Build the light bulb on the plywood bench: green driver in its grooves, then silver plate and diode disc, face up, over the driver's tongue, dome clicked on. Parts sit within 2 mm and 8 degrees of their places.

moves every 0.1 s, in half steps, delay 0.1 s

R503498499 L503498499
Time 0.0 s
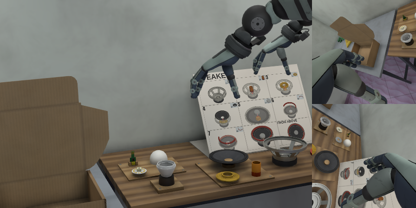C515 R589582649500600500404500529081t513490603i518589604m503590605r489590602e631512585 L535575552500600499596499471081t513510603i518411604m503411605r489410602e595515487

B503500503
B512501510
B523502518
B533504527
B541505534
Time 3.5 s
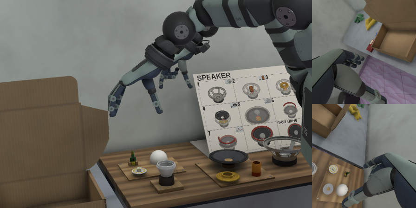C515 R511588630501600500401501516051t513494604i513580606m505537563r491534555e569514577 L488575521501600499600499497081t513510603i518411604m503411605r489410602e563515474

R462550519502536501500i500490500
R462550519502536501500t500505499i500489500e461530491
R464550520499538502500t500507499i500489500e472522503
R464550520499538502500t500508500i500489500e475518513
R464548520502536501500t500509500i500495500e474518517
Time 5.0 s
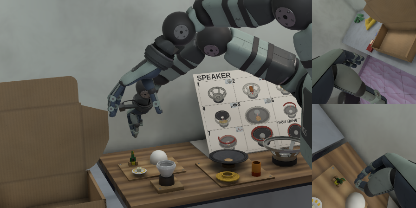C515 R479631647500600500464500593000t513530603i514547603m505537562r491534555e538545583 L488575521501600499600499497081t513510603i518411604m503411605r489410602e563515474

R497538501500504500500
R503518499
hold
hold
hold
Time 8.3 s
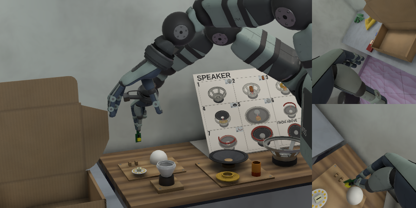C515 R484621638496600496461502592000t512533605i514543605m505537556r491535549e545536577 L488575521501600499600499497081t513510603i518411604m503411605r489410602e563515474

R561498423491484510500e558438509
R561498423491482510500e557448506
R558500424492484510500e551458504
R554508431493486508500e537470508
R543516445494488506500
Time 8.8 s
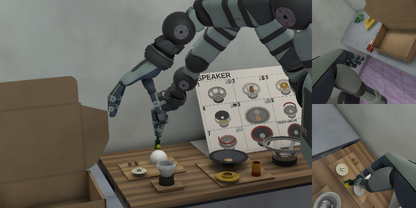C515 R500620617487598487447504585000t512533605i514543605m505537556r491535549e561519576 L488575521501600499600499497081t513510603i518411604m503411605r489410602e563515474

R526524466495492503500
R511528485
R504518495
R502506501
R502498501499500502500
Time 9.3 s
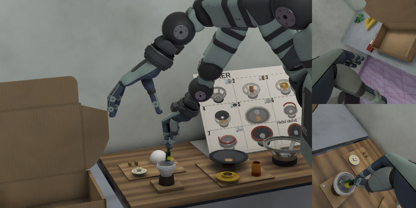C515 R506626608486597483441506581000t512533605i514543605m505537556r491535549e561519576 L488575521501600500600499497081t513510603i518411604m503411605r489410602e563515474

hold
hold
R502500501
R502504501501502503500
R502508501502504507500e491508503
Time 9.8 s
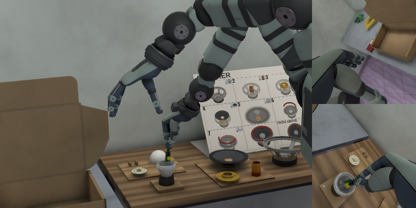C515 R506626608485597483441505581000t512533605i514543605m505537556r491535549e561519576 L488575521501600500600499497081t513510603i518411604m503411605r489410602e563515474

R502510501503504509500e487508506
R502510501504504508500e484510503
R502510501502504507500e485510501
R503510499e487510500
R502510501e489510501
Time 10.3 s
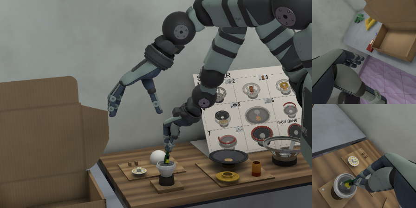C515 R506629609478596486444500583000t512533605i514543605m505537556r491535549e558521577 L488575521501600499600499497081t513510603i518411604m503411605r489410602e563515474

R502508501e489508501
R502506501e492506499
R504502501503500499500e495504496
R503500499506500494500e498504493
R498498493513500485500e497504491
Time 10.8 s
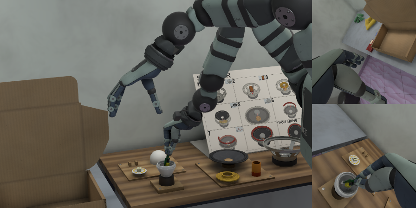C515 R506631609478597486444499583000t512533605i514543605m505537556r491535549e556523577 L488575521501600499600499497081t513510603i518411604m503411605r489410602e563515474

R492498491517500480500e494508487
R490502491519500481500e490512486
R491504489516500482500e487516489
R494504492510500489500e487512500
R499506497e489510509
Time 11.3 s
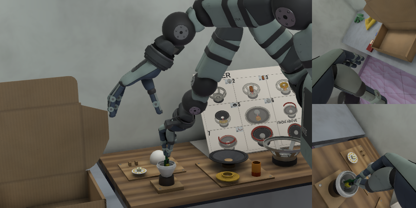C515 R504632607494600500444496583000t512533605i514543605m505537556r491535549e555525573 L488575521501600500600499497081t513510603i518411604m503411605r489410602e563515474

R502510501e487508515
R502510501t502508497i501494498m500501499e487508515
R503510499e488510511
R503510499
R500510500
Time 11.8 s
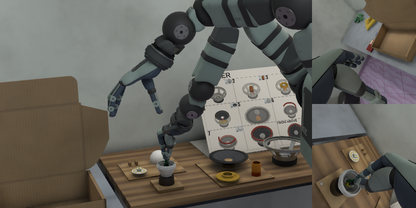C515 R504634607496600502444496583000t513534604i514543606m505537555r491535549e552526576 L488575521501600499600499497081t513510603i518411604m503411605r489410602e563515474

R502510501
R503506499
R503502499
hold
hold
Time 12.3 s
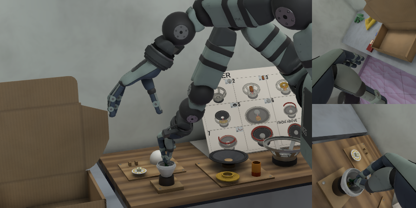C515 R504637607496600502444496583000t513533604i514543606m505538555r491535549e551528576 L488575521501600500600499497081t513510603i518411604m503411605r489410602e563515474

Rt502506498i501496498
R502498501500498500500t500502500i500499500
Rt500499500i500501500
hold
Rt500500499i499502500
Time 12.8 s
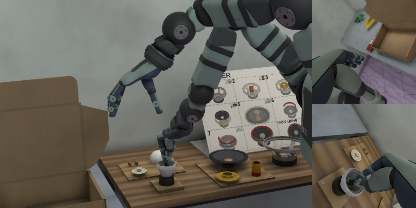C515 R504637607496600502443496582000t512532605i514543605m505538555r491535549e551528577 L488575521501600500600499497081t513510603i518411604m503411605r489410602e563515474

Rt500500499
R502496501t500498500i499506501
R502492501t501494500i499512500m500499502r500500502
R503476499t501490500i499517498m500499504r500499504
R503458503t500489500i499515499m500500505r500499505
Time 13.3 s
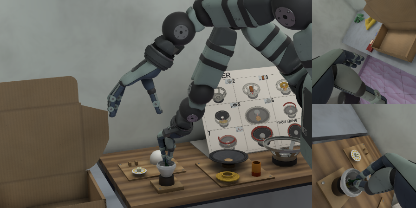C515 R504636607496600502443496582000t512529605i514546606m505537555r491535549e551527577 L488575521501600500600499497081t513510603i518411604m503411605r489410602e563515474

R505452518500490500500t500489500i499512500
R503458535500478500500t500489500i500510501m500500502r500500502
R504480546501472498500t500488500i500509500m500500502r500500501
R504502552501468498500t500488500i500510500r500500501
R503512554501466498500t500488500i500511500m500500502
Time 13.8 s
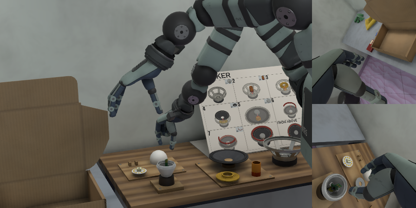C515 R505626614496600502432496574026t513513605i513565605m505537560r491534554e559520585 L489575521501600500600499497081t513510603i518411604m503411605r489410602e563515474

R503512554501466498500t500488500i500511500
R504508552500464500500t500493500i500508500
R506510552500464500500
R506516552503466499500
R505526548503468499500t500501500
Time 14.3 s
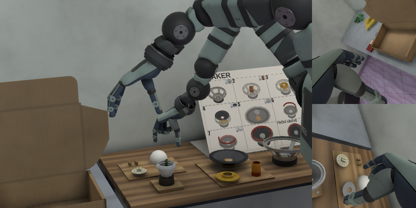C515 R505630628497600500412497547047t513498605i513579605m505537562r491534555e562521609 L488575521501600500600499497081t513510603i518411604m503411605r489410602e563515474

R503548535501474498500
R503562524501484498500
R503554511500492500500
R502536501
R503518497
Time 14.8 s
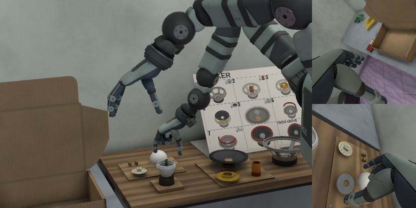C515 R506643638498600500404498529047t513499605i513580605m505537562r491534555e560531624 L488575521501600499600499497081t513510603i518411604m503411605r489410602e563515474

hold
hold
hold
R501504498i500498500
R501510498t500504500i500495500
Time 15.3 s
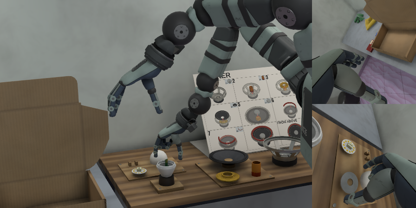C515 R506646638498600500404498529047t513499605i513580605m505537562r491534555e558533625 L488575521501600499600499497081t513510603i518411604m503411605r489410602e563515474

R501512498
R501514496i500495500
R501516496t500503500i500495500
R501516498t500503500i500495500
R503514499t500503500i500495500
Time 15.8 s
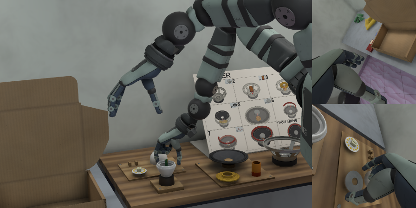C515 R506650637498600500404498529038t513504605i513572605m505537562r491534555e556537626 L488575521501600499600499497081t513510603i518411604m503411605r489410602e563515474

R501510498t500503500i500495500
R501508498t500503500i500495500
R503506499t500503500i500495500
Rt500503500i500495500
Rt500504500i500495500
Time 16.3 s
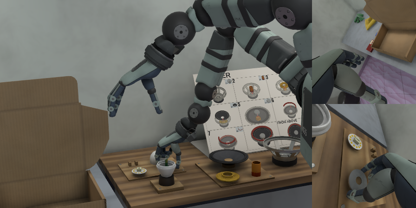C515 R506653637498600500404498529031t512508605i513565605m505537562r491534555e554539627 L488575521501600499600499497081t513510603i518411604m503411605r489410602e563515474

Rt500501500i500498500
Rt500502500i500498500m500500499r500500499
R503494499m500500498r500500498
R503474499t500504500i500497500
R503452499m500500498
R501430496
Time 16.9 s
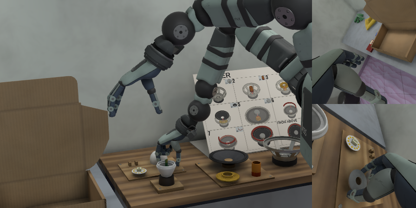C515 R506650637498600500404498529030t512508605i513564606m505537560r491534553e556538626 L488575521501600499600499497081t513510603i518411604m503411605r489410602e563515474

R503416490498498499500
R501416477491494501500
R500428462484490503500
R498456447478486503500
R497482438473484504500
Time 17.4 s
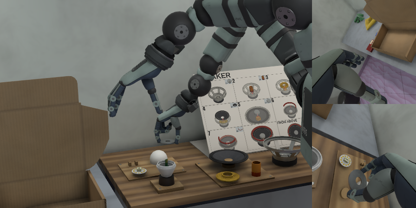C515 R505630631496600491403499523030t512508605i512564606m505537559r491534553e568524622 L489575521501600499600499497081t513510603i518411604m503411605r489410602e563515474

R496498436471484505500
R496502436471484505500
R497504438473484504500
R499504445478486503500
R499502458482490505500
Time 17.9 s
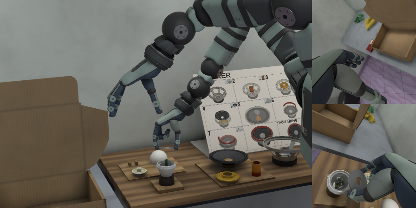C515 R504630613496594465400499509030t512508605i512564606m505537559r491534553e570527629 L488575521501600499600499497081t513510603i518411604m503411605r489410602e563515474

R500500468486492504500
R501500484
R502498494498498499500
hold
hold
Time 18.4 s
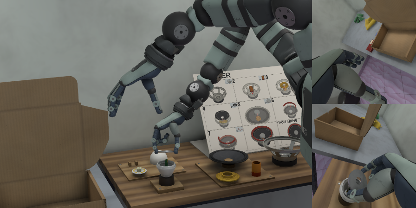C515 R504630607497590457400498504030t512508605i512564606m505537559r491534553e570530632 L488575521501600499600499497081t513510603i518411604m503411605r489410602e563515474

R503512499i501496499r500500499
R501524496502502501500
R501526496
R503522499
R502514501
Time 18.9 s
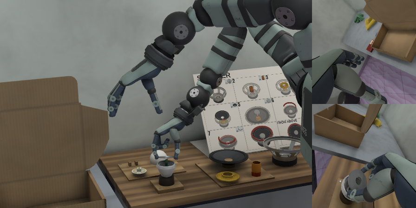C515 R504635607497591458400498504030t512508605i513564605m505537559r491534552e567533633 L488575521501600499600499497081t513510603i518411604m503411605r489410602e563515474

R502508501
R502504501
R502502501
hold
hold
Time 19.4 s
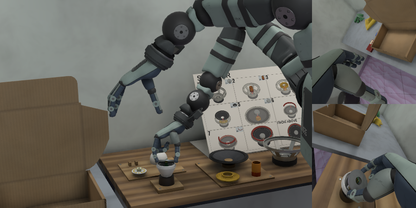C515 R504637608496591458400498504030t512508605i513564605m505537559r491534552e566535634 L488575521501600499600499497081t513510603i518411604m503411605r489410602e563515474

hold
Rt500502500i500498500
R503498497501498503500t501500500i500499500
Rt500499500i500501500
Rt500499500i500501500
Rt500499500i500501500
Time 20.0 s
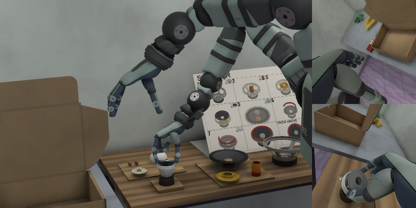C515 R504637608496591458400497503031t513507605i513565605m505537559r491534552e566536635 L488575521501600499600499497081t513510603i518411604m503411605r489410602e563515474

R501498498t500498500i500502500
Rt500495500i500505500
R503494499t500495500i500509500m500500502r500500502
R503480499501502498500t500497500
R503468499505502497500t500500499m500500502r500500502
